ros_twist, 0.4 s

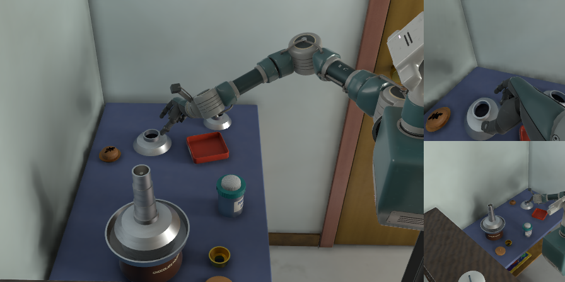R 715 -318 81, 62 18 -76, 28 -96 0, 48, tips 15 4 125, 16 89 126, 6 44 74, -10 40 66, -21 39 60. Base. Camera 322 929 1051, 14 -77 -63, -98 -19 0

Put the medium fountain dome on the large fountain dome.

twist: {linear: {x: 0.006, y: -0.002, z: -0.009}, angular: {x: 0.00, y: 0.00, z: -0.02}}
gripper: {position: 0.048}
thumb: {thumb_x: 0.000, thumb_y: 0.000, thumb_z: 0.000}
index: {index_x: 0.000, index_y: 0.000, index_z: 0.000}
middle: {middle_x: 0.000, middle_y: 0.000, middle_z: 0.000}
ring: {ring_x: 0.000, ring_y: 0.000, ring_z: 0.000}
little: {little_x: 0.000, little_y: 0.000, little_z: 0.000}
cmd_vel: {linear: {x: 0.000, y: 0.000}, angular: {z: 0.000}}
